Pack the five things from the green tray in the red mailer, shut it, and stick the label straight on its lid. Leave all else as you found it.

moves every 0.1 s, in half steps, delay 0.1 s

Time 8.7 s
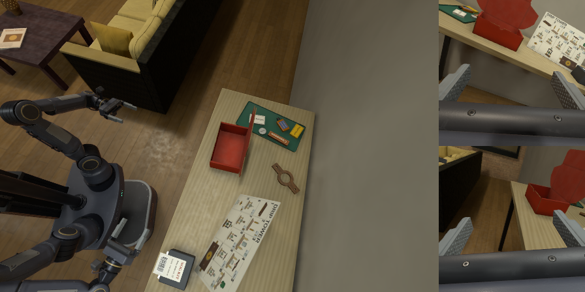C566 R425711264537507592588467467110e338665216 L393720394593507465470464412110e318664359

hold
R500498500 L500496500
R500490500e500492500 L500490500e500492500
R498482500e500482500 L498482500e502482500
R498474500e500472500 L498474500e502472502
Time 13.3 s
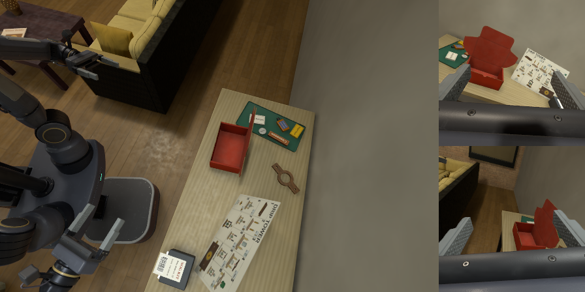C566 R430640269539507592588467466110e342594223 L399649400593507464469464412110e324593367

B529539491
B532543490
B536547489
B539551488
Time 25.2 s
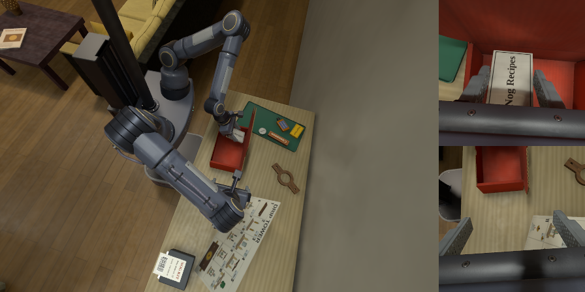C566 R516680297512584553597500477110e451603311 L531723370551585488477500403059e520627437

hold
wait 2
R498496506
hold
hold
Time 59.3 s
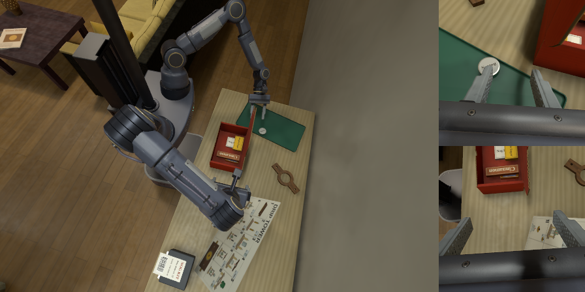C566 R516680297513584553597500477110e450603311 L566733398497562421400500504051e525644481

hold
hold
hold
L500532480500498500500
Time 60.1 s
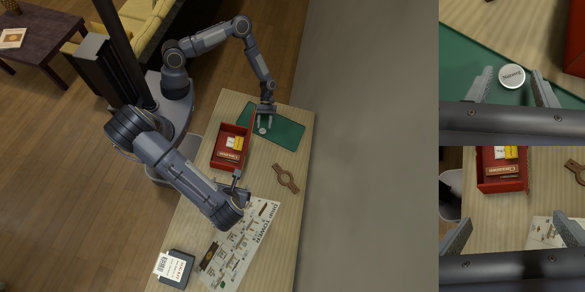C566 R516680297513584553597500477110e450603311 L571744390498562421400500503051e530654475

L499514494
hold
L498500500502500500497
hold
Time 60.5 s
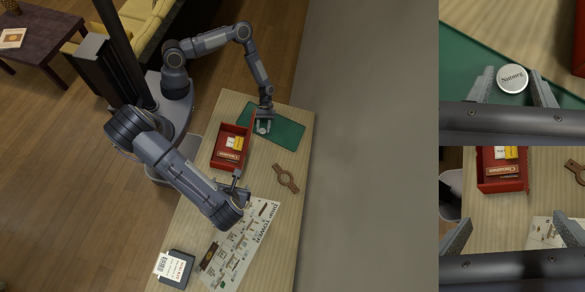C566 R516680297513584553597500477110e450603311 L571749388499561421400500502048e531659474

L498498500500500500497
hold
L500498502500500500497
hold
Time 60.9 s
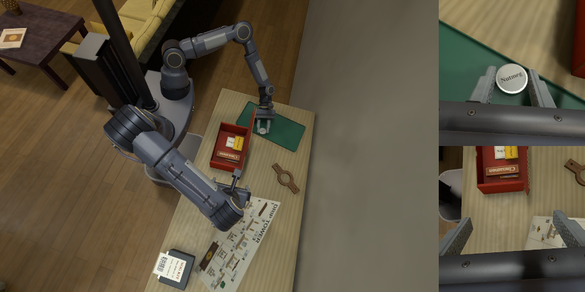C566 R516680297513584553597500477110e450603311 L571749388498562421400500502042e531658473

hold
L498498500
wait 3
L498498500
hold
hold
L498456520
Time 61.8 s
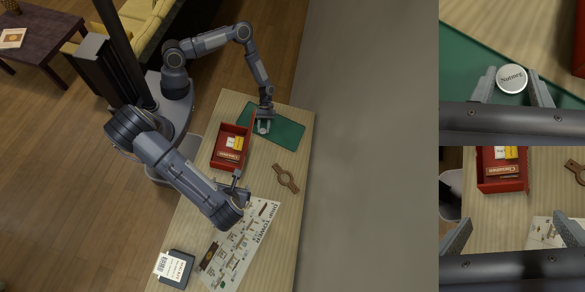C566 R516680297513584553597500477110e450603311 L571749388498562421400500502042e531658473

L499416536500498500500
L501412542500486500500e467428539
L497432536500474500500e464442543
L495448534502466502500
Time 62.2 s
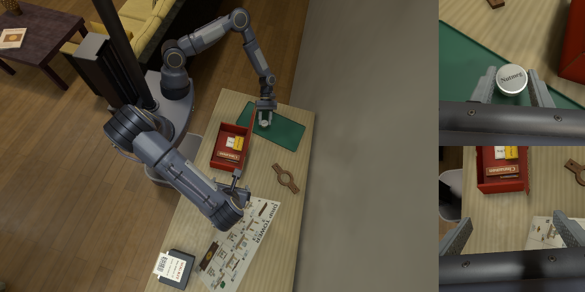C566 R516680297513584553597500477110e450603311 L571735394504562422400500495042e527647478

L495452534502462502500
L493454534502460502500
L489456535502460502500
L487460535502460502500
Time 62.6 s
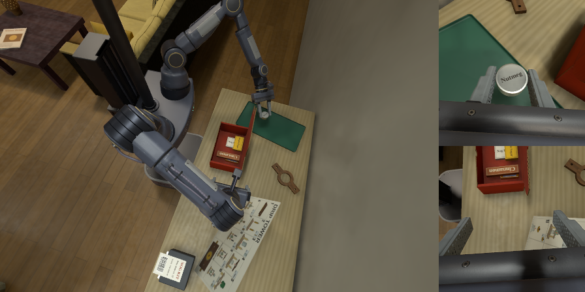C566 R516680297513584553597500477110e450603311 L570725401524563426405499468042e518636486

L485462535502460502500
L479464532502460502500
L473468530502460502500
L468470527504462502500
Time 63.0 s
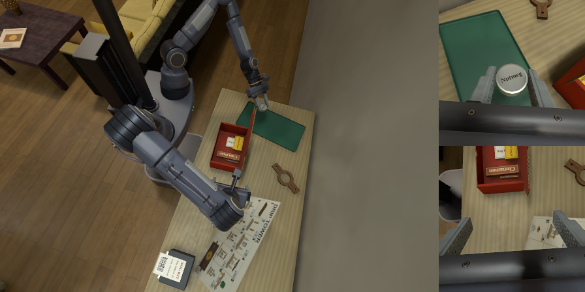C566 R516680297513584553597500477110e450603311 L566717408543565437419498442042e509629494

L462472527504462502500
L456474524502460500500e474492520
L450478524502460500500e483492511
L447482516502460502500
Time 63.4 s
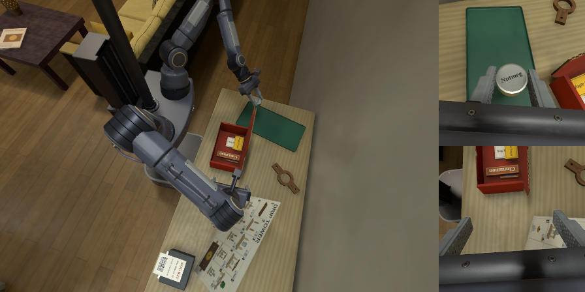C566 R516680297513584553597500477110e450603311 L557712414560567456442498419042e501627500

L445490509502460502500
L448498494504460502500
L450504476504462502500
L452512448502470500500
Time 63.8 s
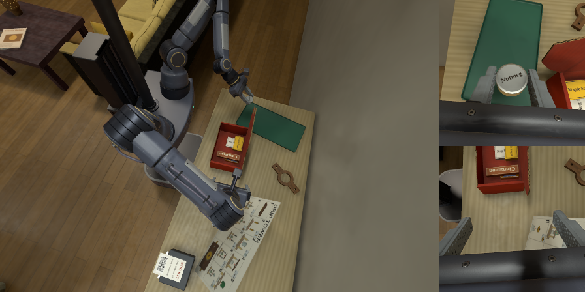C566 R516680297513584553597500477110e451603311 L547711414568569473464499407042e504626496

L458522428502480500500
L465530409502490500500
L472534397
L479536394e551560370
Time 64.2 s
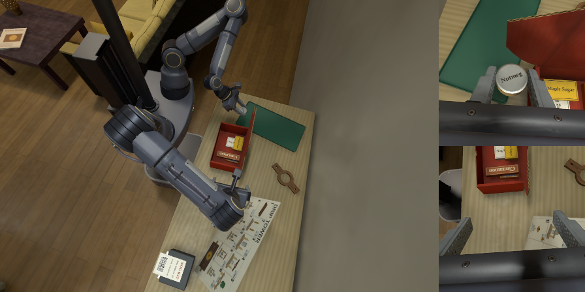C566 R516680297513584553597500477110e450603311 L539717395570569482476500403042e526637466

L483536392e536560377
L487536395
L488534399
L491520439
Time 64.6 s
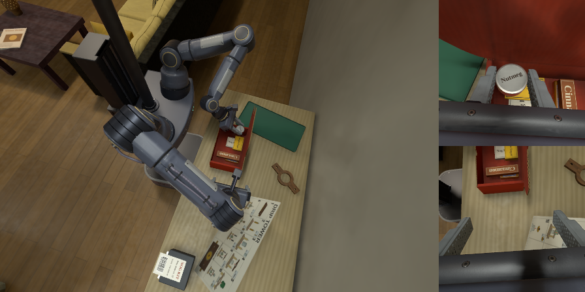C566 R516680297513584553597500477110e450603311 L536725372570569483476500403042e531648441

L496506478
hold
hold
hold
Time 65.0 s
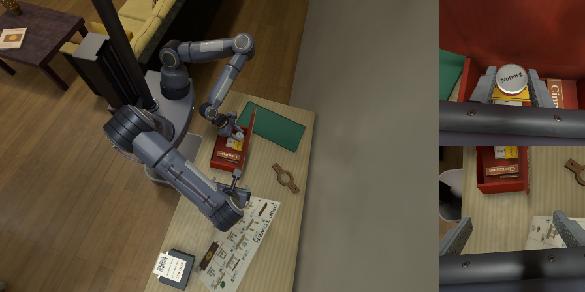C566 R516680297513584553597500477110e450603311 L535726369570569483476500403042e531650438

L498498502
L500518502500500500496
L504552500500498500509
L506574500
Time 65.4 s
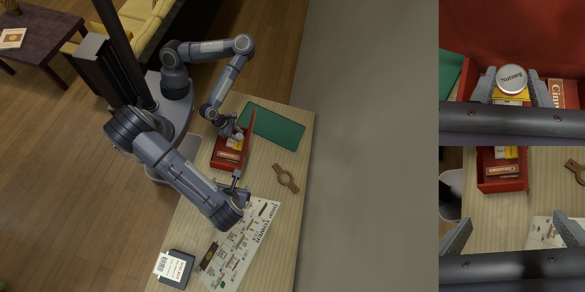C566 R516680297513584553597500477110e450603311 L536729369570569483476500403042e531650438

L504572500
L502552502500500500510
L500524502
hold
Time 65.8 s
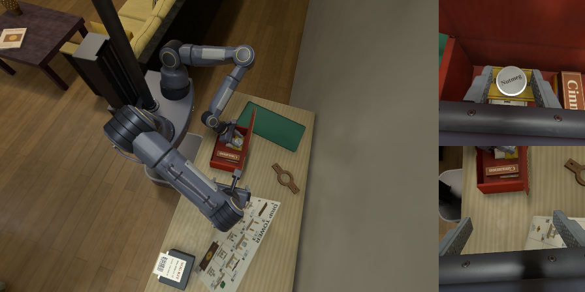C566 R516680297513584553597500477110e450603311 L537742369570569484477500403051e533660434

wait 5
L500500504
hold
hold
L498498502
L498490502
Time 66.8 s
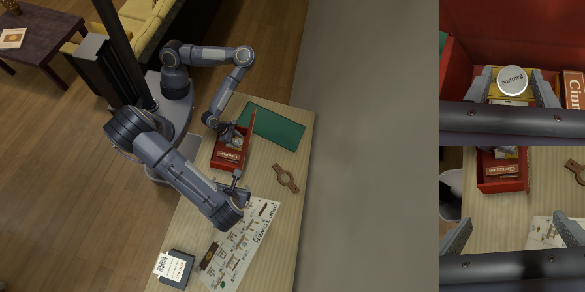C566 R516680297513584553597500477110e450603311 L537742369570569484477500403051e533661434

L492452503
L485412507e494446524
L479398514500504502500
L476410524502508502500
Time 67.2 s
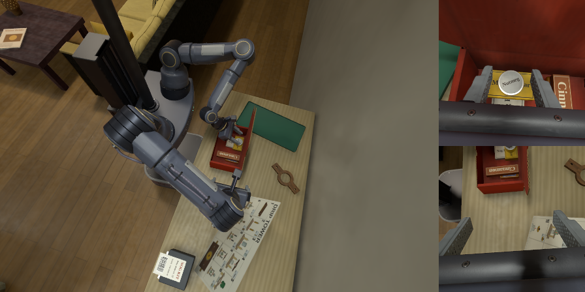C566 R516680297513584553597500477110e450603311 L535730369570569483477500403051e532655436

L475434530503520506500
L475454532503530508500
L473466534503536510500
L469468538505538510500
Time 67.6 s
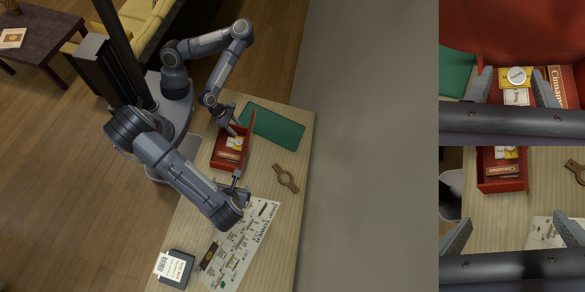C566 R516680297513584553597500477110e450603311 L530717375563573473461500408051e529642449

L469470540505536510500
L469474540505534510500e466468594
L480484526503522506500
hold
